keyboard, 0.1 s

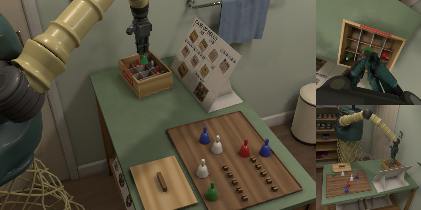R -110 935 1608, 0 100 -1, -46 1 89, 8. Base. Camera 1125, -2 62 78, 100 4 0

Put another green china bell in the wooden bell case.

> a3 f2 w8 x2
